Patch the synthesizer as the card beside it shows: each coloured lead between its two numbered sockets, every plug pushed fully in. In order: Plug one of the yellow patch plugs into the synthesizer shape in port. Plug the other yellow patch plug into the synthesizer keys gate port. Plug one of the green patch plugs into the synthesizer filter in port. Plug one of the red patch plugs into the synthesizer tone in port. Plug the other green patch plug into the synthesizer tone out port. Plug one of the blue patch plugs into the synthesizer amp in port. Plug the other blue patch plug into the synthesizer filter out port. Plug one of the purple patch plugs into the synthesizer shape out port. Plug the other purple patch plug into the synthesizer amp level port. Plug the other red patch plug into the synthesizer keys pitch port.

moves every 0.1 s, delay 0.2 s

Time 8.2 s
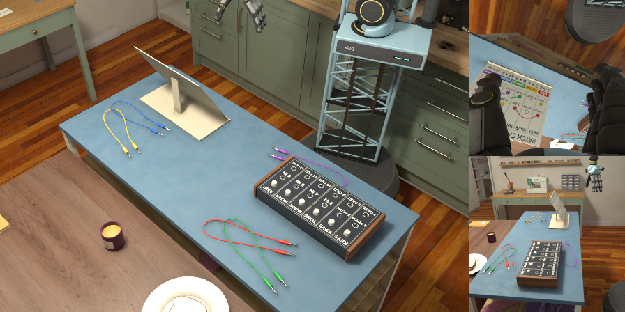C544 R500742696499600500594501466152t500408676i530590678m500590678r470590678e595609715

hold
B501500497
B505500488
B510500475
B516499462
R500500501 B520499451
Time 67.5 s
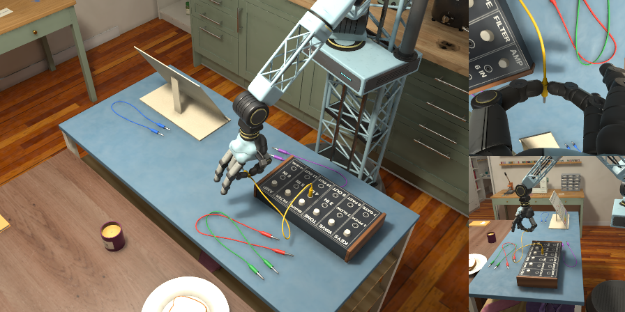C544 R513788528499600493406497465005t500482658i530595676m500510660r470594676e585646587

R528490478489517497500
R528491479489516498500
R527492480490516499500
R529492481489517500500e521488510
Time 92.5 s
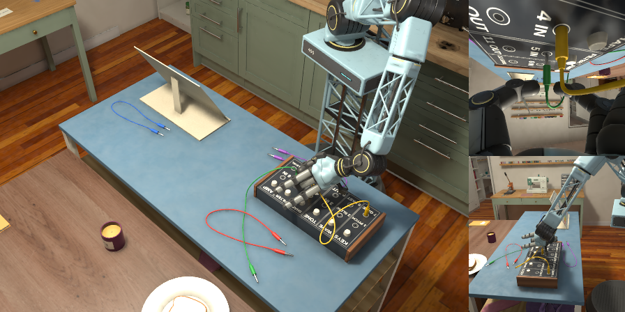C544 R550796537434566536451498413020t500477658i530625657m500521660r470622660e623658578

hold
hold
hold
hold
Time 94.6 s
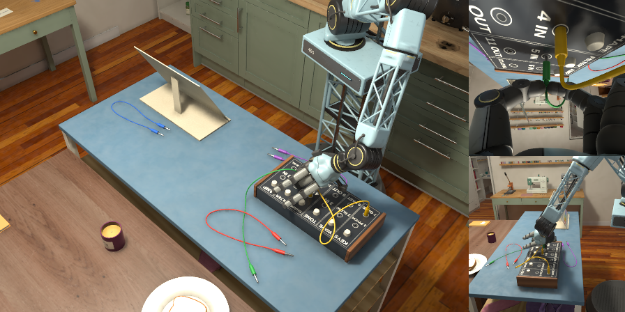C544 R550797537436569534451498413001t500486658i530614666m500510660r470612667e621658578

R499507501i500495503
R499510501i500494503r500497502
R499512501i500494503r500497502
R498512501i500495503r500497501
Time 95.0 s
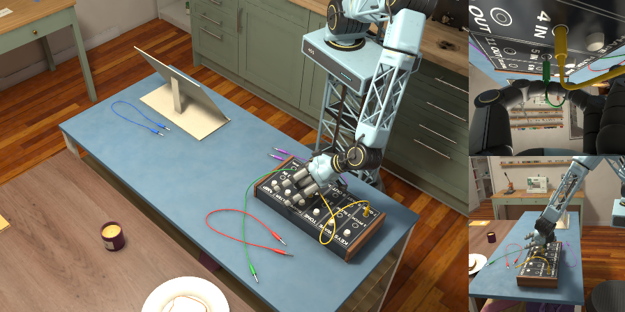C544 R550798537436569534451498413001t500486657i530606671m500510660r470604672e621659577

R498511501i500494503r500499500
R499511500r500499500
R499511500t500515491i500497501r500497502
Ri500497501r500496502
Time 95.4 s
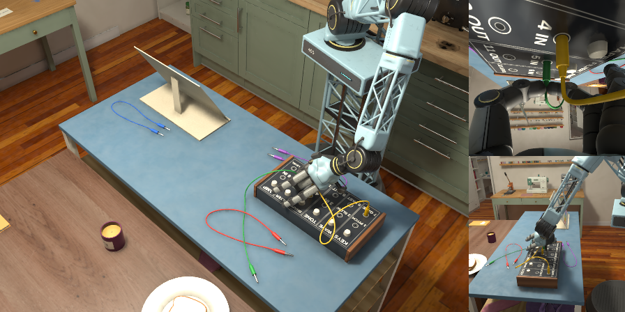C544 R550800537436569535451498413000t500486657i530599675m500509659r470602673e621660576

hold
hold
R499505500t500512494i500502499m500479487r500503498
R499501500t500498500i500514493m500497496r500513492
R499499500t500483502i500521487m500518501r500522486
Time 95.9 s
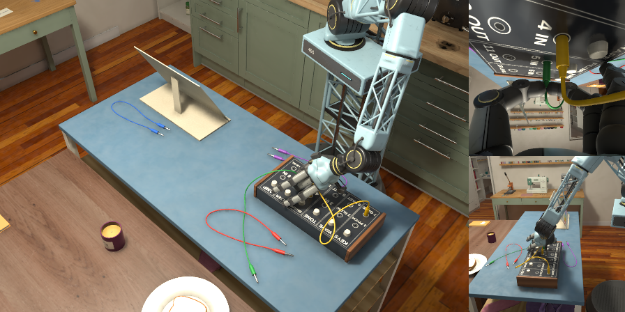C544 R550800537436569535451498413000t500486656i530595676m500509659r470598675e621660576

R500497500t500477504i500524484m500526502r500523484
R502494499t500478504m500525503
R506493497t500488502i500509492m500513501
R511490494t500495500
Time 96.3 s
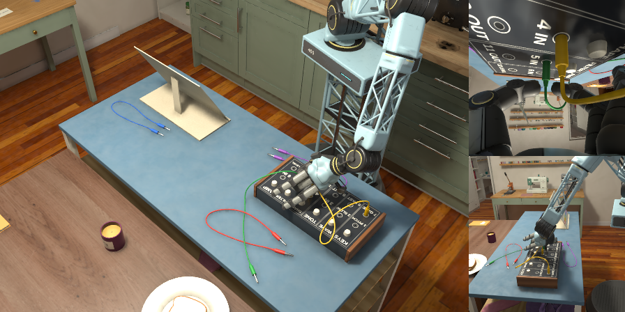C544 R550800537436569535451498413034t500470659i530619662m500527660r470621660e622659577

R516487491t500499499i500502498
R518485490i500505496
R517485491
R512484493i500503497
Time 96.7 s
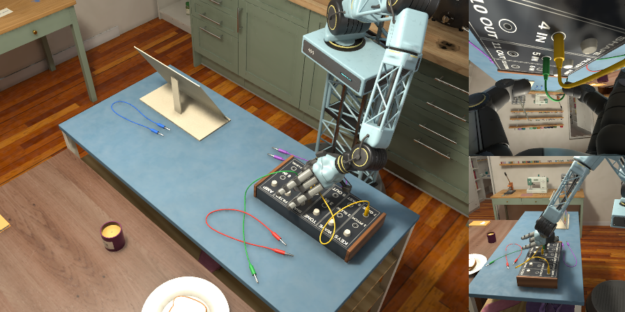C544 R555795534436569534451498413050t500462659i530621660m500535661r470625657e624657579

R509482495500500499500
R508478496497499495500
R507474495495497491500
R500475491492496487500
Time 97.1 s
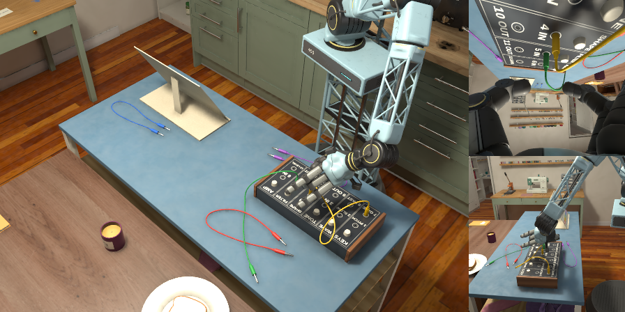C544 R560788532437570534451498413050t500462659i530625657m500535661r470625657e624652583

R492482486491496485500
R484493483491495484500
R479501483492495484500
R477506484492495484500
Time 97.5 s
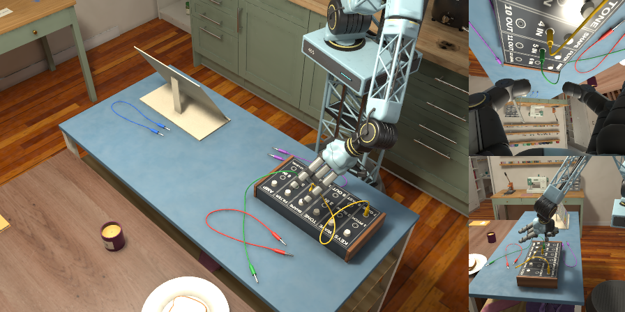C544 R560780527449583522456497410050t500462659i530625656m500535661r470625657e612640591

R477508484491495483500
R477510486491495483500
R476511487491495483500e454501505
R476512487492495483500e457505503
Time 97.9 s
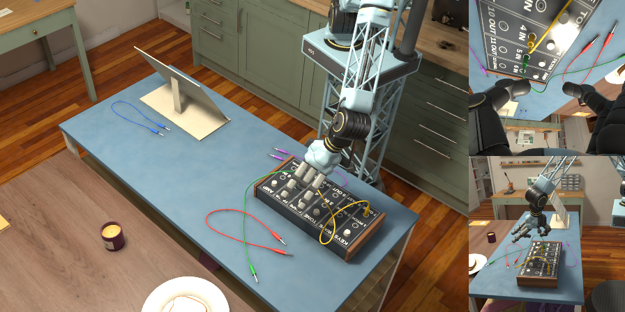C544 R552782520468594510462497407050t500462659i530625656m500535661r470625657e594637594

R477513486492495482500e454509502
R476513487493495482500e450512503
R475513487493495482500e448516503
R477514487493495483500e448520502
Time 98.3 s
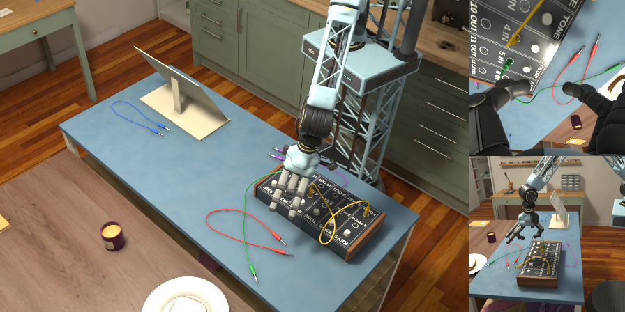C544 R543787514491600499469496405050t500462659i530625656m500535661r470625657e576641594

R478514486493495483500e445524503
R478515487493495482500e442529504
R477516487494495482500e440535505
R478517487494495482500
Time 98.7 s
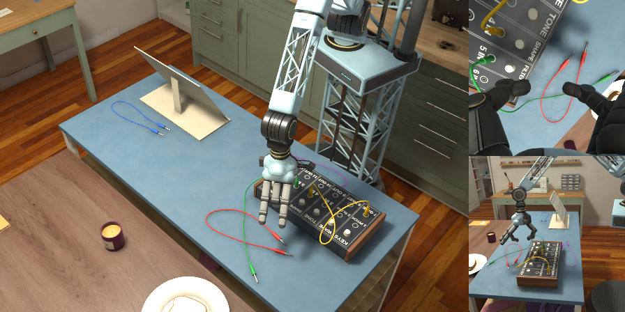C544 R534792508514599491475495403050t500462659i530625656m500535661r470625657e555650595

R480518486494495482500
R481520487495495481500
R484523487495495482500
R491526491496496485500
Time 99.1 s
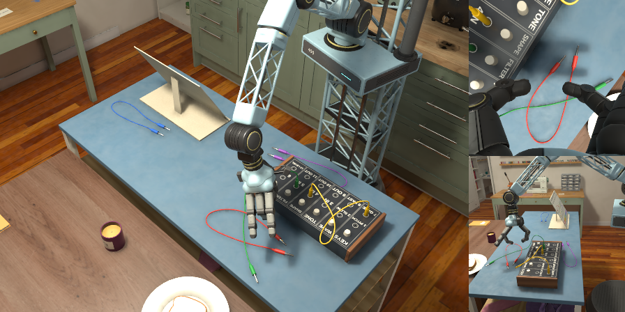C544 R526798502538591486481493402050t500462659i530625656m500535661r470625657e534668595

R500527495497497490500
R505522497498498495500
R505516498499500498500
hold
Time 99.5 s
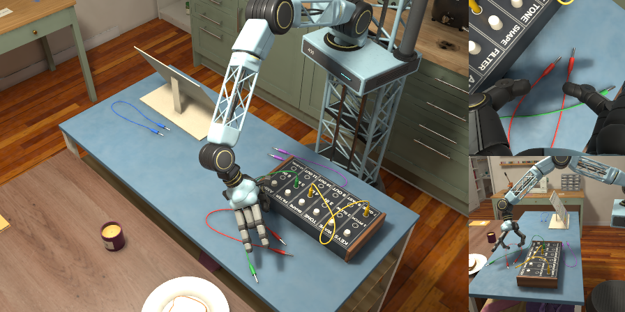C544 R524808498555582486486492401050t500462659i530625656m500535661r470625657e524685594

R501503501
hold
hold
R507505498500499500500t500502499m500498499
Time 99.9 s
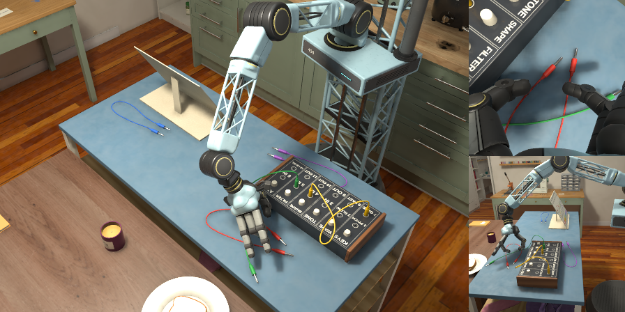C544 R525811498556582485486492401050t500462659i530625656m500535661r470625657e523686594

R515511495t500505499m500495499
R520518493500499500500
R518520494500499500500m500495500
R512520497t500502500m500495500
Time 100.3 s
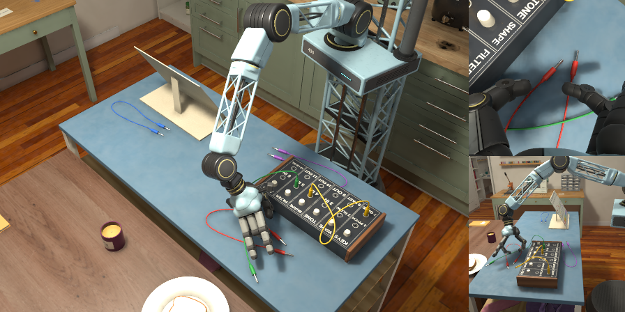C544 R529814497556582486486492401044t500465658i530625656m500532660r470625657e524688591

R506518499t500505500m500495500
R501513500t500506500m500495500
R500508500m500495500
R500504500t500504500m500495500
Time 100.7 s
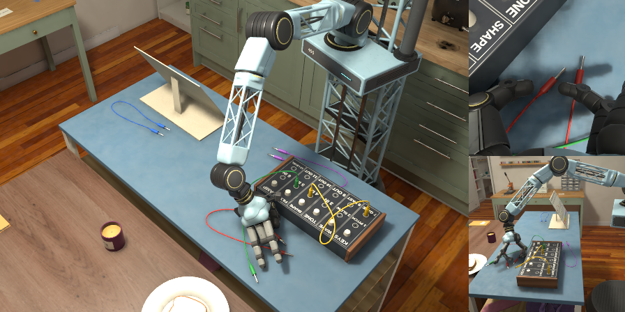C544 R533822495556582487487492401034t500469658i530625656m500527660r470625657e525693589

R500503500t500503500m500495500
Rt500503500m500495500
Rt500503500m500495500
Rt500504500m500495500
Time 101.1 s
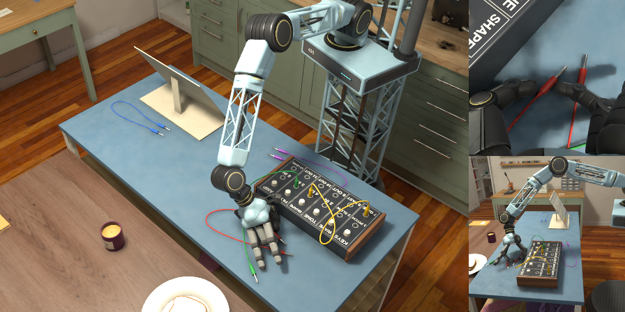C544 R533823495556582486487492401023t500474658i530625656m500520660r470626656e525693589

Rt500504500m500495500
Rt500504500m500495500
Rt500502499i500499501m500496498r500499501
Ri500496503r500497503
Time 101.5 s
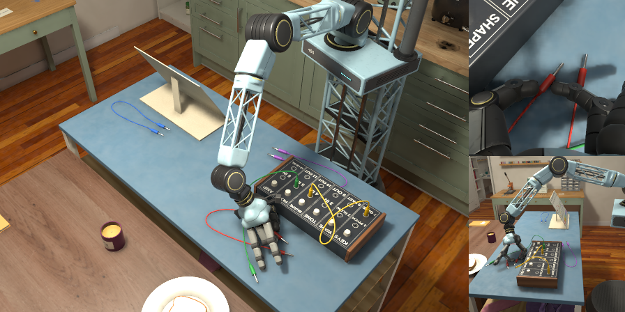C544 R533823495556582486487492401015t500477658i530625656m500515660r470626656e525693589

Rt500503499i500494505m500496498r500496503
Rr500495504
R500502501i500496503
Rt500503500i500497502m500497500r500493506
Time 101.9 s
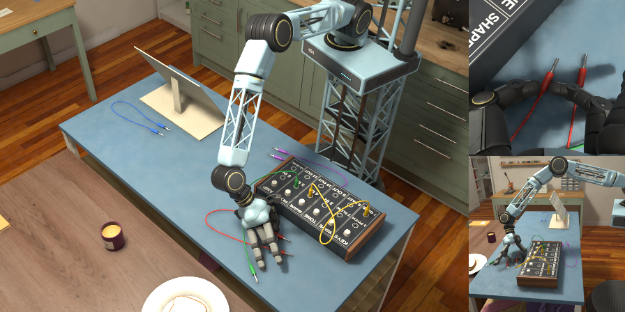C544 R533824495555582485487491401009t500479657i530620661m500512659r470625657e525693589

Ri500498502
Rm500496499
Rt500503499r500493506
Rm500496498
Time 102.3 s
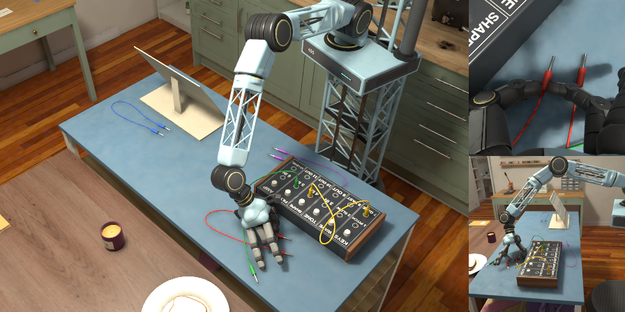C544 R533823495555582485487491401008t500480657i530618663m500511659r470624658e524693589

hold
Rt500502500r500494505
R501502501
hold
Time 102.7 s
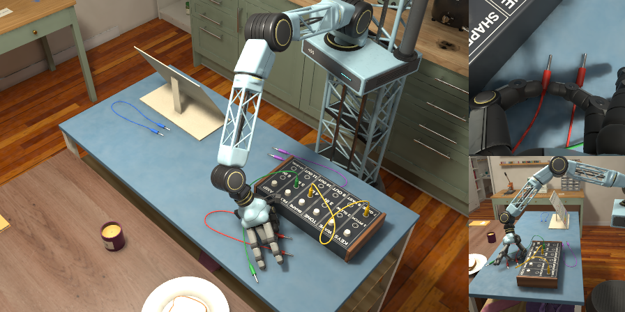C544 R533823495555582485487490401007t500481657i530617663m500511659r470623658e524693589

R501502501
hold
hold
hold
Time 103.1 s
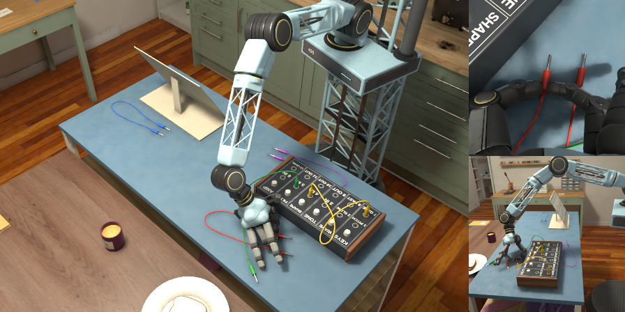C544 R533823495555582485487491401006t500481657i530617663m500511659r470623659e524693589

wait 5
R501494501
R501485501502500500500
R501473501503502505500t500503499m500495499
R502466500503505511500t500504498i500498501m500495498r500497502
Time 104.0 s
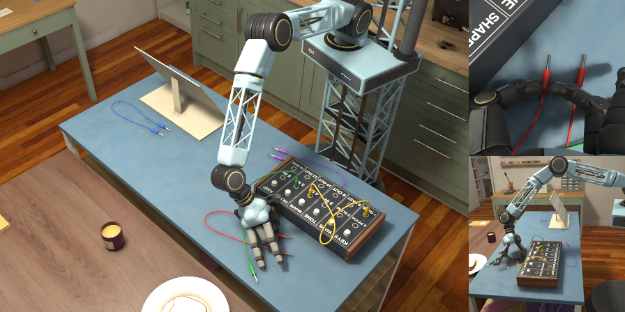C544 R533821495555582486487491401006t500481657i530617663m500510659r470619662e525691590

R503462500504507515500i500497502m500494497r500497502
R504464500505507517500t500505498i500497502m500492496r500496503
R505466501506507517500t500506498i500498502
R509467503506508518500t500506497i500498502m500491495r500497502
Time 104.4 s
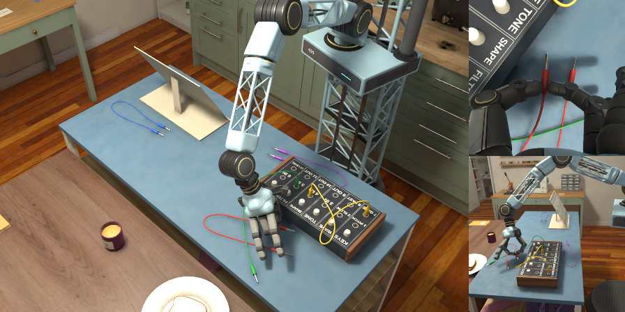C544 R534809495541590485481493402006t500481657i530615665m500510660r470615664e538671590

R513469506507508518500t500507497i500498502m500489495
R517470508507507518500i500499500m500488494r500498501
R520473509508507518500t500508496i500501499m500487493r500498501e555470498
R522475510508507518500e548475501
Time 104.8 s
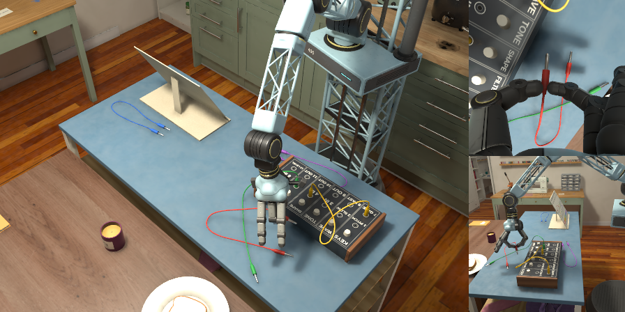C544 R537796497516598489471495404005t500482658i530613667m500510661r470612667e560654589

R524478512509507518500t500509495i500497502m500486492r500498501e544481500
R526481512509507517500e543485499
R527483512510508517500t500510494m500485490r500498501e543490496
R528485513510508517500t500511494i500497502m500484490r500498502e547495493
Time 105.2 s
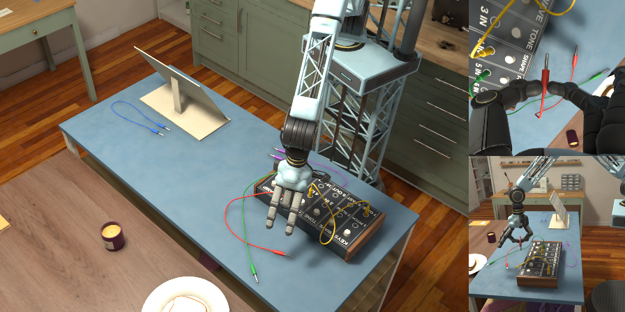C544 R545786502492600499462496408005t500482658i530612667m500510661r470609668e578645590

R529486514510507517500
R530488514511507517500i500497502m500483489r500497502
R530489514512507517500t500512493m500482488
R530493514512507517500
